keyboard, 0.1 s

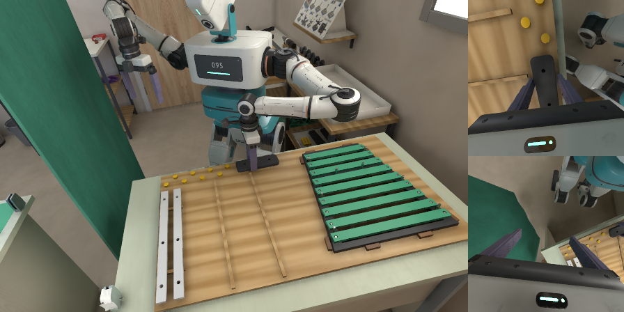R -396 458 956, 0 100 0, 91 0 -42, 128. L 3 695 789, 0 100 0, -17 0 99, 62. Base. Camera 724, -6 64 77, 100 10 0

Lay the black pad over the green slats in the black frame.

-
